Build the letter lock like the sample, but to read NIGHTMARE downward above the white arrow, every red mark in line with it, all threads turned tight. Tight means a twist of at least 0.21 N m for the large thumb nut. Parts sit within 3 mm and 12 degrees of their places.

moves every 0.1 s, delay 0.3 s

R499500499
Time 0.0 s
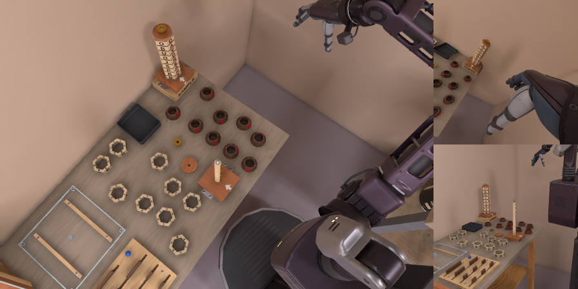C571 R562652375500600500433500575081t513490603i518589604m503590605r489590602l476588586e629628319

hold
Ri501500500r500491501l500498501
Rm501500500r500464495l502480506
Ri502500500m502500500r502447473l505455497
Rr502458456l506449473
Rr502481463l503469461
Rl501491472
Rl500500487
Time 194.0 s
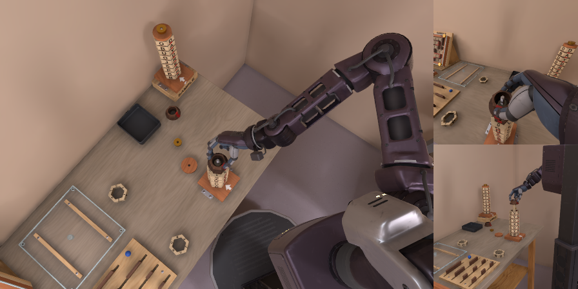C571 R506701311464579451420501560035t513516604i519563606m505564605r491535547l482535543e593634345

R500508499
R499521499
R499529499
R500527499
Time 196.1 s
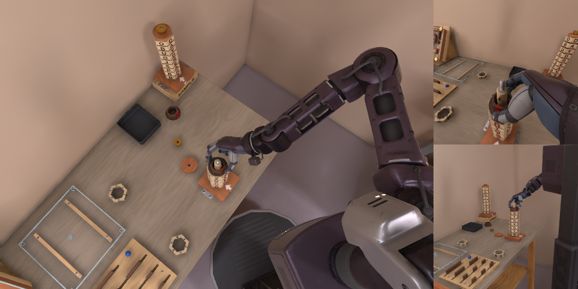C571 R506712312464579451420501560050t512508604i520571606m506570605r492533553l482534546e593645345

R488482546501496500500t500494500i500505500m500506500r500500502
R475487548501495500500t500488500i500511500m500511500l500500501
R469490545500495500500
R472493536500496500500t500494500l500501501
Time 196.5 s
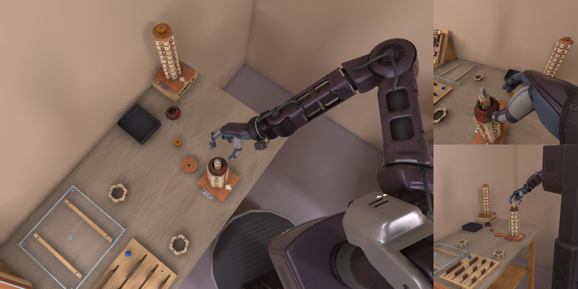C571 R507705324465580451419500558052t512507605i520572606m506572605r492533555l482532549e596635345

R479494528501497500500
R489496515
hold
R499499499500500500500
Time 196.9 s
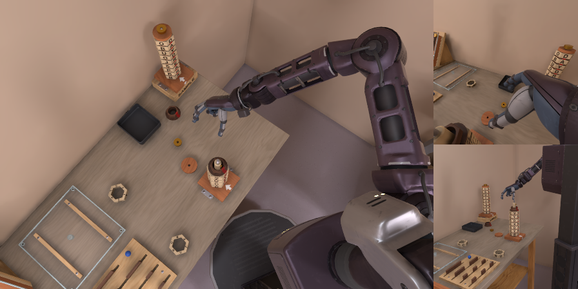C571 R497702340468580449415500553072t512497605i520581606m506581605r492534556l482533550e583627344

hold
hold
hold
B499503500
B498512500
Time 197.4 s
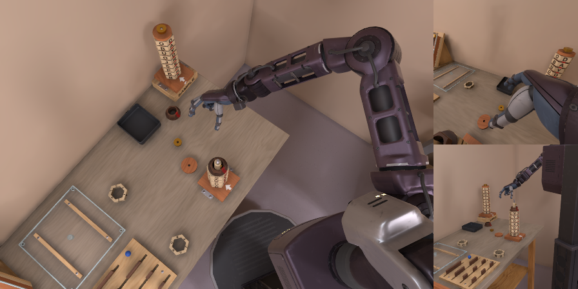C571 R496702342468580449415500553072t512497605i520581606m506581605r492534556l482533550e582627344

R499500498 B496524500
B493537500
B491548500
B489557500
B488563500
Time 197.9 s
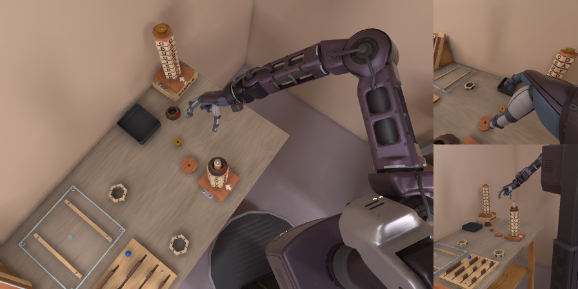C571 R491702339468580449415500553072t512497605i520581606m506581605r492534556l482533550e574627339

B488565500
B488565500
B488563499
B489557499
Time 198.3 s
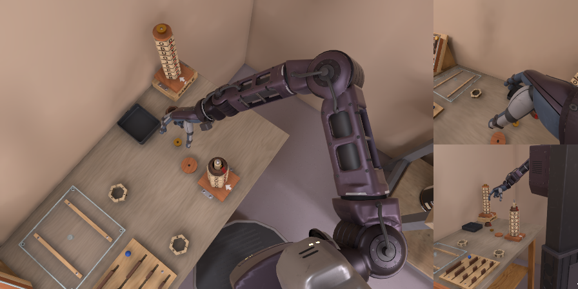C571 R470702325468580449415500553072t512497605i520581606m506581605r492534556l482533550e553627325

B491549500
B493539500
B495527500
B498514500
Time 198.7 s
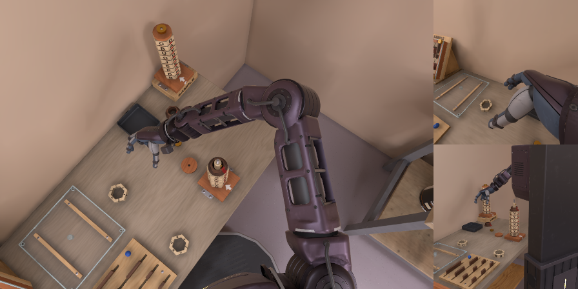C571 R449702311468580449415500553072t512497605i520581606m506581605r492534556l482533550e533627312

hold
hold
hold
hold
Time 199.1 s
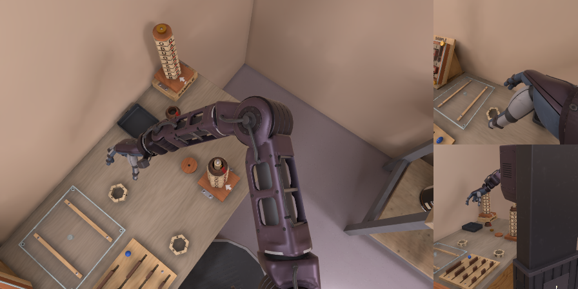C571 R440702305468580449415500553072t512497605i520581606m506581605r492534556l482533550e526627308

hold
hold
hold
hold
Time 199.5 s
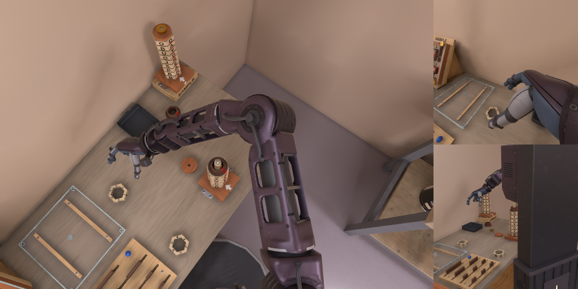C571 R441702306468580449415500553072t512497605i520581606m506581605r492534556l482533550e527627308

R491513496504497498500
R481527493507494496500
R473540490510491494500
R470544491512490494500
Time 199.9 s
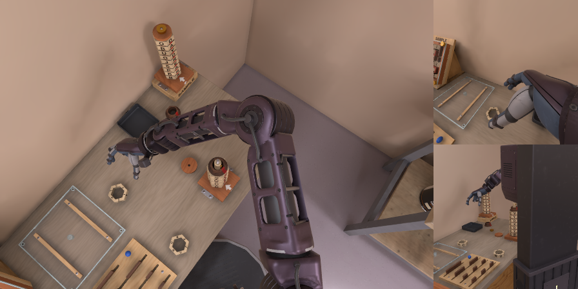C571 R441702306468580449415500553072t512497605i520581606m506581605r492534556l482533550e525627308

R471548490514489494500
R472549489514490494500
R475550489514490495500
R478551490514491496500
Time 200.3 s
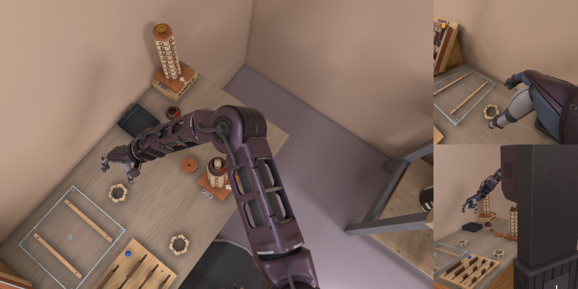C571 R431718304480588457409500542072t512497605i520581606m506581605r492534556l482533550e508637305

R483551491513492496500e475545478
R488548491511494497500
R494542494508496498500
R497534495505497499500
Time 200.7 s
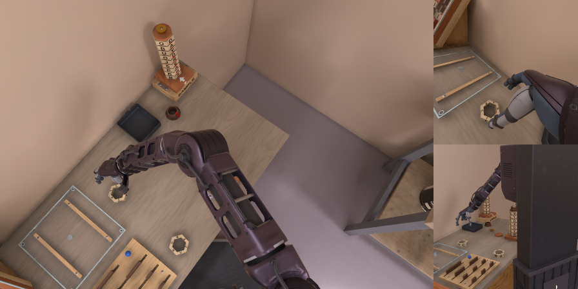C571 R422738301491596472404500529072t512497605i520581606m506581605r492534556l482533550e493652296

R500519498
R500507499502500500500
hold
hold
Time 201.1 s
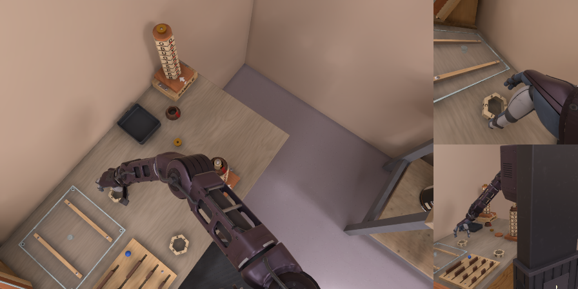C571 R420752299495598480403500524072t512497605i520581606m506581605r492534556l482533550e490663290

hold
R499510499
R499519500t500504500i500496500m500495500
R499521499e502530484
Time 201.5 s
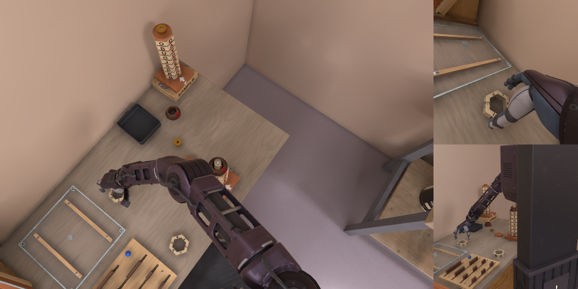C571 R420754299495598482403500524072t512497605i520581606m506581605r492534556l482533550e490665289

R500514500t500504500i500496500
R501508500t500501500i500501500
Rt500506500i500497500m500496500r500500499l500500499
Rt500502500i500499500m500499500l501500500
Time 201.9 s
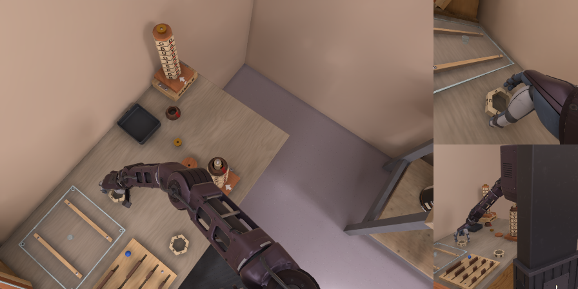C571 R419761299496598481403500524064t512501605i520578606m506577605r492534556l482533550e490675284

Rt500507500i500496500m500496500r500500498l500500499
Rt500503500i500496500m500495500r500500501l500500501
Rt500499500r500500501
Rt500498500i500497500m500501500
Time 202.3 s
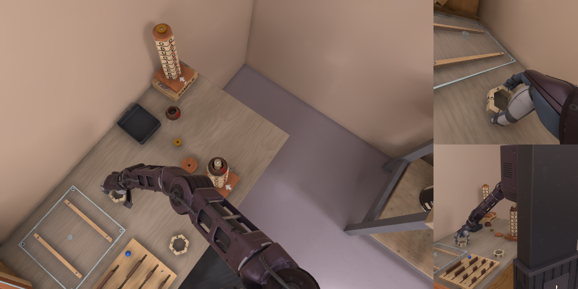C571 R420762299495598481403500524056t513505605i520575606m506574605r492533555l482533549e490676284

Rt500506500i500499500m500499500r500500499
Rt501513499i500497500m500496499r500500498l500500498
R500497499t501517499i500495500m500492499r500500497l501500498
R501483500i500493500l501500498
R503466500t500515499i499491500m499490499r500500498l501500498
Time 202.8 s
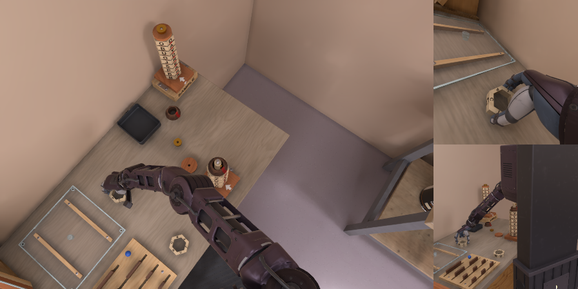C571 R420762299495598482403500524055t512505605i520573606m506573605r492533555l482533550e490676284

R511451502500502500500r500500498
R520447502500503500500r500500498l500500498
R529447503499504500500
R535449503499505500500t501516499i500493500r500500498l500500498
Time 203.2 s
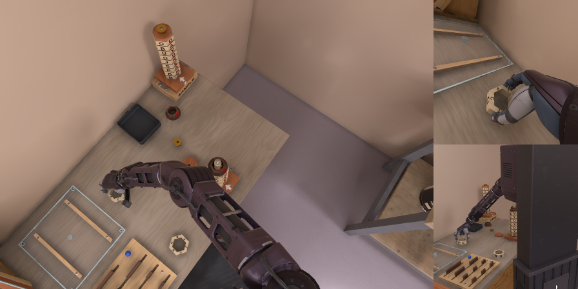C571 R420754299495598482403500524053t513506605i520572606m505572605r492533552l483533548e492661292

R540453504499506500500
R543457505500506499500r500500498l500501498e537451516
R546460505500506499500e541457513
R547462505500506499500e547463511
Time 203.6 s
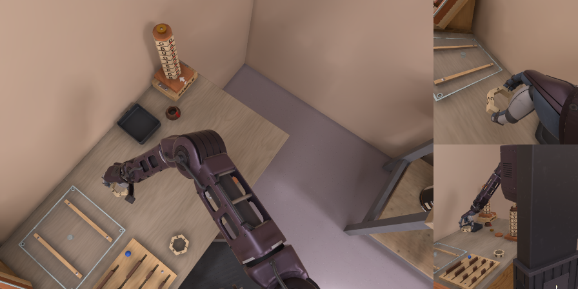C571 R432734301494598482405499530053t513506605i519572606m505572605r492533550l482533545e501637301

R548464505499506500500t500516499r500501499l500501499
R550465506499507500500e556471505
R551467506500507500500e561475501
R551468506500507499500e565480497
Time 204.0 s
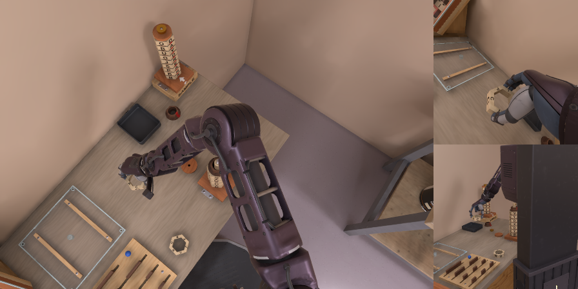C571 R450718303493598483408500539053t513506605i520572606m505572605r492533549l482534544e519622306

R551469506500506499500r500501499e570487493
R552470506500506500500e573492487
R553472507500507500500e577498481
R553474506500507500500e576505474
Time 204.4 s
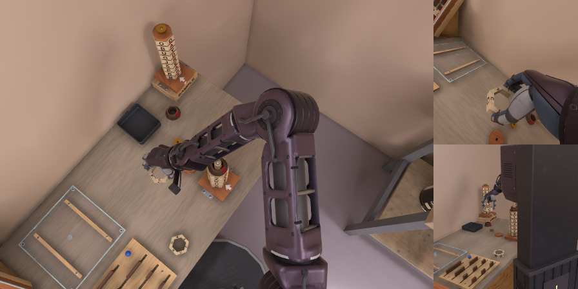C571 R470705306491598483412500548053t512506605i520572606m505572605r492534548l482535543e544614305

R553477507500507499500m501491499r499501500e575511468
R550482506499506499500e568518465
R541494504499505499500e551523471
R528504503e534524480
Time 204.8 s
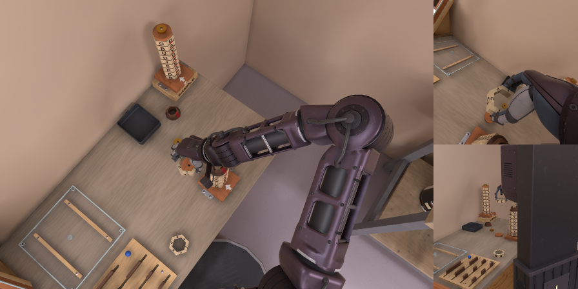C571 R490694308489598485417499556053t512506605i520572606m505572605r492535547l482535543e573615295

R515507503e518516489
R505504502500501500500e507507495
hold
hold
